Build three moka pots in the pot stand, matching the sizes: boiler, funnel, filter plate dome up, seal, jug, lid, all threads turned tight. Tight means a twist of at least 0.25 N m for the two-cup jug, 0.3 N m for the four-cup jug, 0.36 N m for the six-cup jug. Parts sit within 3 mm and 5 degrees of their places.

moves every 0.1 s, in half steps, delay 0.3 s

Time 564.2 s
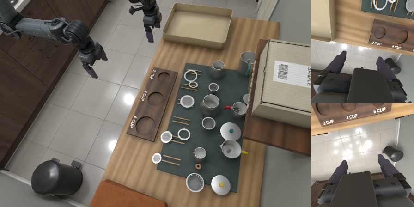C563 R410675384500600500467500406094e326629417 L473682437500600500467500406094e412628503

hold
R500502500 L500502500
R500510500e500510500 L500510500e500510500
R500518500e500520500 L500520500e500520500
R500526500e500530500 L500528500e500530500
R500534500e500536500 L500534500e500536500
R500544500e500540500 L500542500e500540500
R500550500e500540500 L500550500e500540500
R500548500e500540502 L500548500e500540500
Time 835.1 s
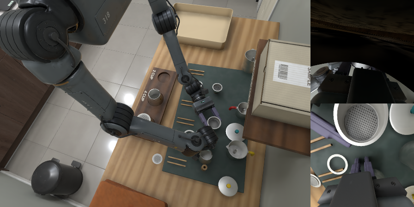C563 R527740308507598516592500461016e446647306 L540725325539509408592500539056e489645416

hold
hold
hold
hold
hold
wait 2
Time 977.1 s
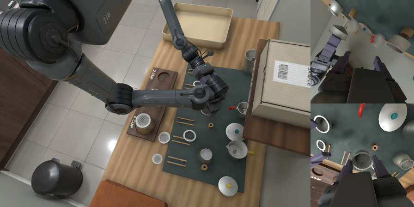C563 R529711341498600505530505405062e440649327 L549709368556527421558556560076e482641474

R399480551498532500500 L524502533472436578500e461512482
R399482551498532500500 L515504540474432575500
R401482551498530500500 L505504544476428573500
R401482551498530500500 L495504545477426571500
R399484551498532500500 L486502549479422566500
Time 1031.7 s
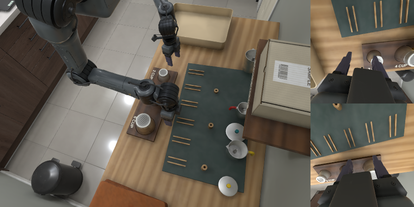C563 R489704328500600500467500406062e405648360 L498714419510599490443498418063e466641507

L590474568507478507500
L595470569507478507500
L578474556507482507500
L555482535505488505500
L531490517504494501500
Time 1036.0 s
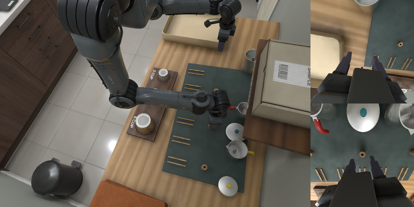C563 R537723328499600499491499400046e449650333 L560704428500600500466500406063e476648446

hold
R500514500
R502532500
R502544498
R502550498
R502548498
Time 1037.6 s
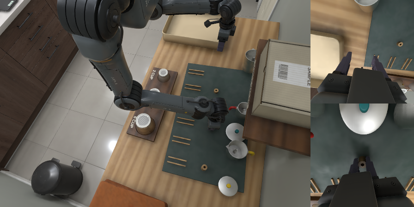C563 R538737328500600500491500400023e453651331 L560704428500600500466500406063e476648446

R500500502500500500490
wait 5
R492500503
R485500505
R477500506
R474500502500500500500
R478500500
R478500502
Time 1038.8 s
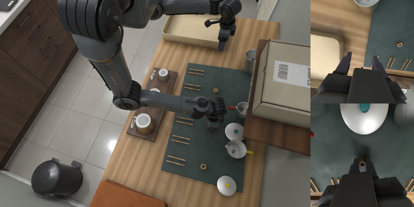C563 R536737328500600500491500400023e452651332 L560704428500600500466500406063e476648446

R484500501
R492500499500500502523
hold
hold
hold
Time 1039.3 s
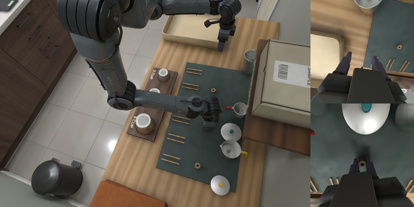C563 R532737329500600500491500400023e447650332 L560704428500600500466500406063e476648446

R500500500500500500500
hold
hold
hold
hold
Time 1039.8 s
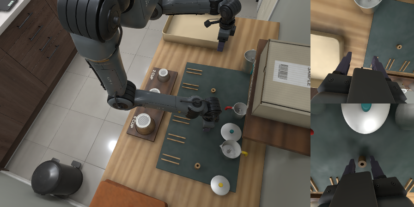C563 R532737329500600500491500400046e447650332 L560704428500600500466500406063e476648446

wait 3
R500482500
R500460500
R509430503500504500500
R524410508500510498476
R558424521499526496500
R588452532499540494500
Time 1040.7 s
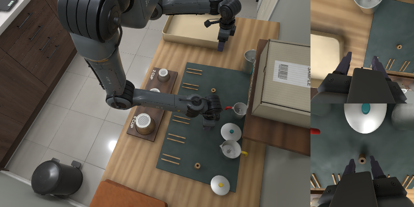C563 R532731329500600500491500400046e446650332 L560704428500600500466500406063e476648446

R610480536499548494500
R614500538499550492500
R610510538501548492500
R599510534501544492500
R573508526501532494500
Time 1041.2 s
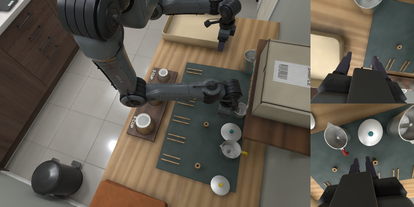C563 R553717336504600499459500409022e458651334 L560704428500600500466500406063e476648446

R543504515499520496500
R519504507500510498500
hold
hold
hold
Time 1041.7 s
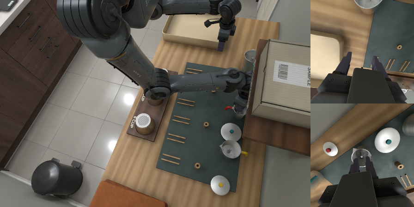C563 R573719343509600496433503426022e479647338 L560704428500600500466500406063e476648446

hold
hold
R500500498503516504500
R500502498506534509500
R500502500506538511500
R500500500506536509500
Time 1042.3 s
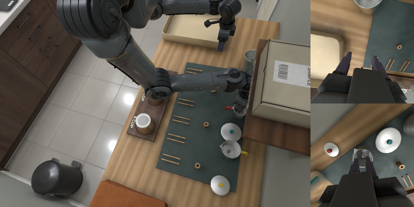C563 R573720343509600497433504426022e480647338 L560704428500600500466500406063e476648446

R500500498503522506500
R500502500
R500506500
R500512500500500500500
R500518500e503498495
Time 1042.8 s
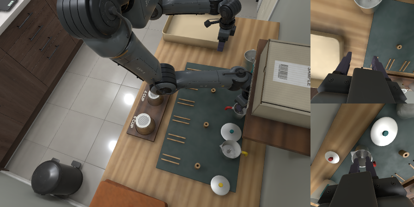C563 R573720343501600500414500449022e485644341 L560704428500600500466500406063e476648446

R500522500e503500493
R500524498e505498495
R500524500e506498497
R500518500e506498497
R500510500500500500517e504500497
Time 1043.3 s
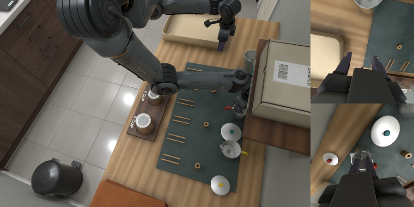C563 R573724343501600500414500449022e486644341 L560704428500600500466500406063e476648446

R500504500e502500498
hold
R500500500
hold
hold
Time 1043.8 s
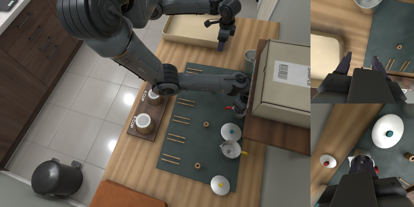C563 R573728343500600500414500449022e487644340 L560704428500600500466500406063e476648446

hold
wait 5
R485488507500496500500
R466476516500488500500
R437470533500462500500
R415466549500434500500
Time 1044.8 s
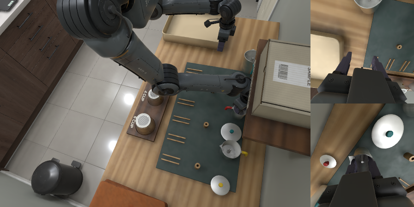C563 R573728343500600500414500449036e486644340 L560704428500600500466500406063e476648446

R405472561500412502500
R407478564500398502500
R409482564500390500500
R409484562500390500500
R409486562500390502500
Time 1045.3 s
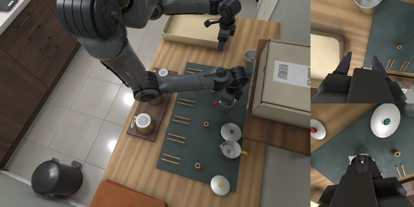C563 R555720353501600500446500416036e467650337 L559704428500600500466500406063e476648446

R411486563500390502500
R411486563500390502500
R411486563500390502500
R411486563500388502500
R411486563500390500500
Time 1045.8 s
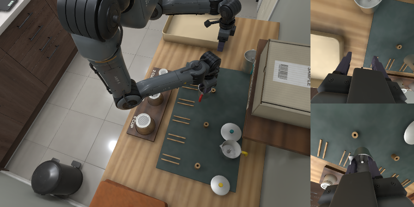C563 R528715373500600500554500416036e448650331 L560704428500600500466500406063e476648446

R411486563500390500500
R411486563500390502500
R411486563500390502500
R413486563500392502500e494502527
R417488561500396502500e496502535
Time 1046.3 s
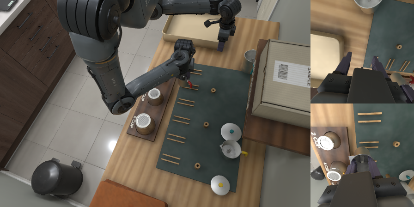C563 R505711388501600500600499495036e444650328 L560704428500600500466500406063e476648446

R424492557500406502500e499500533
R444504540500432500500e509502519
R467512524500460500500e519504507
R487510508500482502500e512502502
Re502498502
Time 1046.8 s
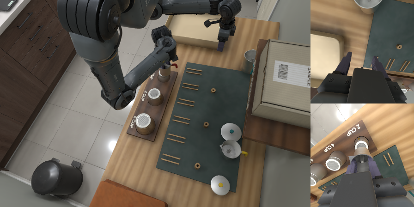C563 R480708406500600500553500585036e444650334 L560704428500600500466500406063e476648446

hold
hold
hold
hold
hold
R512506496
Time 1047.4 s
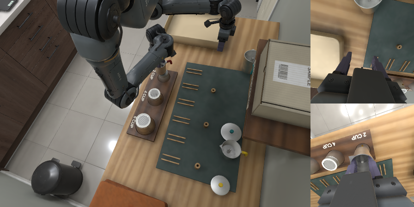C563 R477710408499600500542500591036e446650334 L560704428500600500466500406063e476648446

R519512495
R517512495
R506512499
R498516500
R500516498
R502512500
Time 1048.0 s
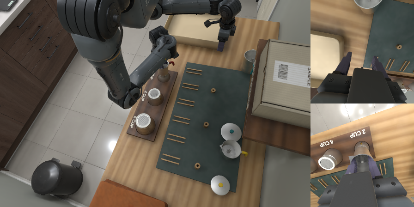C563 R480712407499600500542500591036e449650334 L560704428500600500466500406063e476648446

R500508500
hold
hold
hold
hold
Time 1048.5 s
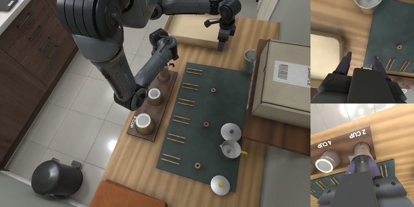C563 R480715407499600500542500591036e455650331 L560704428500600500466500406063e476648446

R500502500
R500504500500500500490
R500504500500500500490
R500500500500500500490
R500500500500500500490
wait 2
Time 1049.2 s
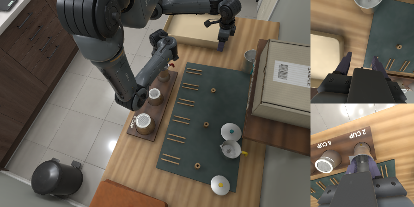C563 R480716407499600500542500591033e456650330 L560704428500600500466500406063e476648446

hold
hold
hold
hold
hold
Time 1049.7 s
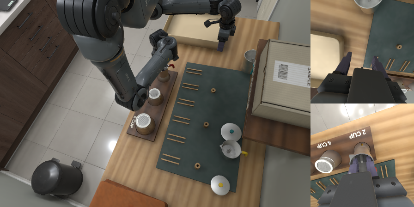C563 R480716407499600500542500591023e456650330 L560704428500600500466500406063e476648446

hold
R500500500500476498500
R500500500500450498500
R502498500500428500500e505502503
R500500500500414500500e496502501
R498502498500408500500e498502500
R500500500500406500500e500500500
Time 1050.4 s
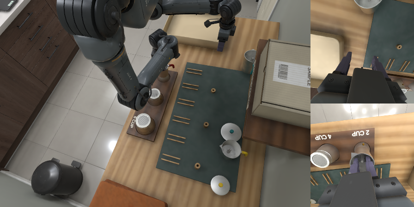C563 R480716407500600500518500598023e458650331 L560704428500600500466500406063e476648446

R500498502500406500500e498498500
R500500500500408500500e500500498
R500500498500422500500e500500498
R500500500500440500516
R500500500500466500500e500500500
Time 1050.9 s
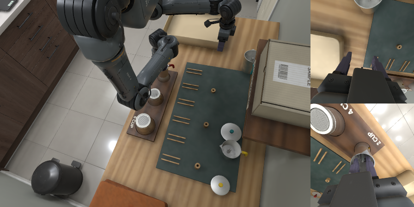C563 R480716407500600500429500571023e457651331 L560704428500600500466500406063e476648446

hold
R498500498
hold
hold
hold
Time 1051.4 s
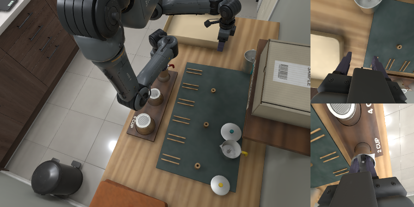C563 R480716407500600500412500548025e457651331 L560704428500600500466500406063e476648446

hold
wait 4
R500502500 L499502484495512495531
R500506500500504500500 L498502464492528487500
R500506500500528500500 L495502444488546476500
R500506500500554500500 L494502430485562468500e512490646
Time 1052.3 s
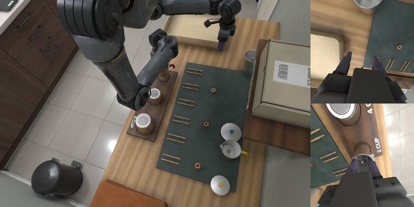C563 R480716407500600500412500548036e457651331 L560704427501600500465500406063e476648446

R500506498500568502500 L487502435486564466500e535474671
R500506498500574502500 L486500443490560467500e551464658
R500506498500580500500 L486498450494560464500e553460621
R500506498502586500500 L485496458497566460500e555458600
R500506498502594502500 L482494466503570455500e567456588
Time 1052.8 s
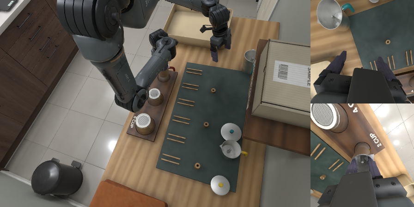C563 R480716407500600500439500579036e456650329 L558705411522596484425506434094e479645474

R500506498500602502500 L481488485508572448500e567454576
R500506498500608500500 L478484502515576445500e551454562
R500506498500610500500 L474482525523576443500
R502506498502610500500 L475480545527572443500
R502506498502612500500 L467478570533570444500
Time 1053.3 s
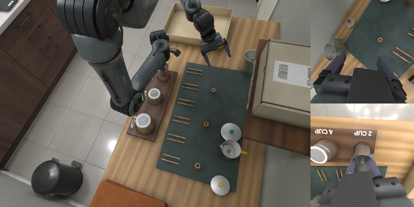C563 R480716407500600499522501598036e452650326 L553703403543583465410543492094e495634501

R502506498500612500500 L462474587537568443500
R502506500500612500500 L451478595537562445500
R502506498500612498500 L439486595534554446500
R502506498500612498500 L423494588526544449500
R502506498502612498500 L415500583521534454500
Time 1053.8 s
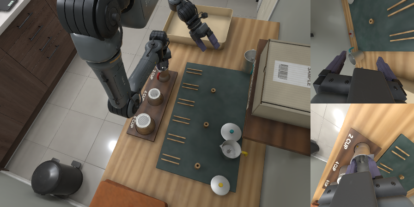C563 R480716408499600500598501520036e449650323 L542696423557568453467571562094e502612521

R500506498500612498500 L409506574515526459500
R502506498500612498500 L404512569510518462500
R500506498500612498500 L399516562505512467500
R500506498500610498500 L395518554500508474500
R500506498500610500500 L394522548498508474500
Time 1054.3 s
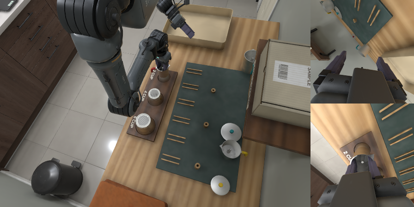C563 R480716407499600500573501432036e449650324 L521696443565553446515561577094e497604526

R502506498500612500500 L393526538498506474500e392534451
R500506498500612500500 L393534514504506473500e372536428
R500506498498612500500 L393544491509508470500e362538401
R500506498498610500500 L406550459517510469500e379542382
R500506498500610500500e485500529 L422554432525510469500e414550374
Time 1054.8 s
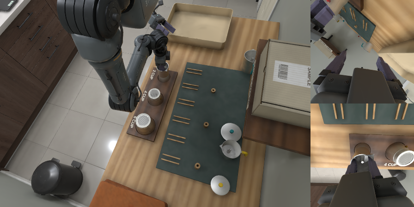C563 R480717407500600500478500403036e449650329 L492702457572534440537554575094e474610519

R499506496500612500500e484498515 L446554408528510471500e450550383
R499506496498612500500e493498505 L466550394528510475500e476548392
R501506496498612500500e494498501 L480546394529510479500e496544405
R499506496498612500500e496500501 L489542398528510483500
R499506496498612502500e496500501 L497532419522508486500
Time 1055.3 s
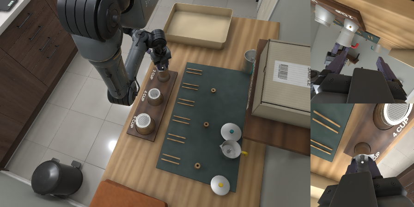C563 R480717408500600501402500481036e447650336 L469717437575525439558521579094e445625482

R502506498500610502500e493500505 L498522441515506491500
R500506498500596500500e489500510 L499512470508502497500
R500506498498576500490 L500504490
R500506498500548502490 L500502500
R502506498500518502490 L500500502500502500500
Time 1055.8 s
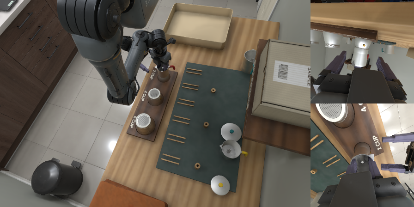C563 R480717407500600500426500567036e447650336 L468724418574527439564501577094e446632466

R500504498500504500496 L500500500
hold
hold
hold
hold
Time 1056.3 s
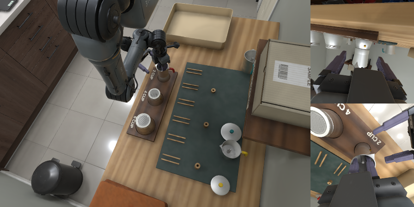C563 R480718407500600500448500585026e445650339 L468724418574528438564500577094e446632466

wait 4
L498500502
hold
hold
hold
R500498500500470500500
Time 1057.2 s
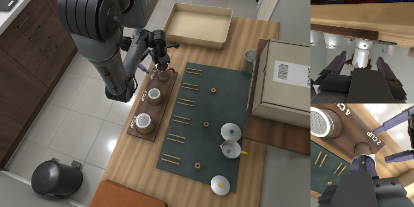C563 R480717407500600500448500585025e445650339 L468724418574528438564500577094e446632465

R500496500500438500500
R502496498500412500500
R500498500500394502500
R498500500500386502500
R500500500502386500500
